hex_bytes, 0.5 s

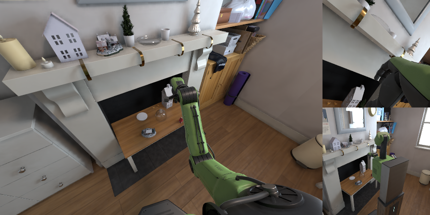R 68 401 549, -7 85 53, -9 -53 84, 54, tips 15 12 124, 21 81 125, 4 81 126, -13 81 121. Base. Head -14 45. Camera 967, 0 70 71, 100 0 0

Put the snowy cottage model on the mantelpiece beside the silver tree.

70E50EA6F9087E0864713800800800800800800800800800800800800800800800800800
